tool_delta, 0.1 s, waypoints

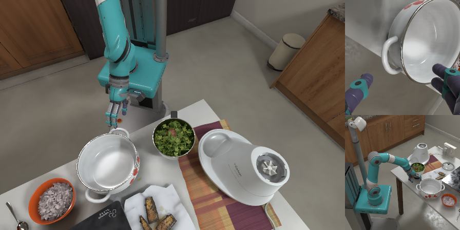R -161 545 314, -12 88 -47, -23 -48 -85, 71, tips 0 -43 122, 10 42 123, -10 42 123. Camera 705, 4 85 52, 100 -5 0

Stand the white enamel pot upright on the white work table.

R502512466500499500500t500500500i500500500m500500500
